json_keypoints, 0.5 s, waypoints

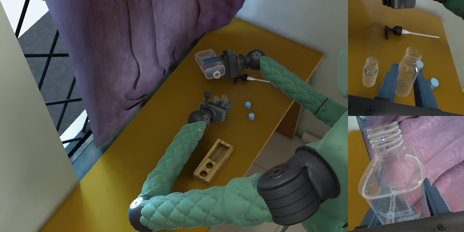R 864 -108 183, 51 86 -8, 34 -11 93, 49. L 715 -87 101, 26 -86 -44, -93 -35 14, 24. Base. Camera -254 763 1860, 49 -30 -82, -58 -81 -5
{"right": {"points": [802.9, -210.7, 191.9, 852.2, -103.7, 150.4, 875.4, -111.7, 214.9]}, "left": {"points": [683.6, 16.5, 154.0, 694.3, -94.2, 104.0, 735.0, -78.8, 97.9]}, "base": [0.0, 0.0, 0.000]}

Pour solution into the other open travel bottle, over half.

{"right": {"points": [795.9, -208.5, 195.6, 852.2, -103.9, 161.3, 863.6, -107.8, 219.2]}, "left": {"points": [713.7, 6.0, 216.7, 735.2, -90.3, 147.7, 751.5, -80.3, 141.7]}, "base": [0.0, 0.1, 0.000]}
